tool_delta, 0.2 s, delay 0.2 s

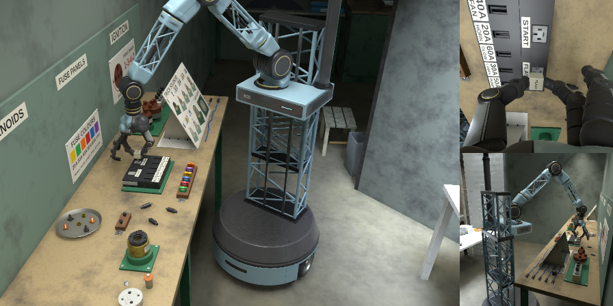R -361 915 1521, 0 100 0, -99 0 11, 21, tips 0 -24 175, 30 95 177, 0 21 177, -30 95 177. Camera 1003, 1 52 86, 100 -2 0

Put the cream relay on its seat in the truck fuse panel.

R504503508500500499485t500521492i500501499m500467485r500501499
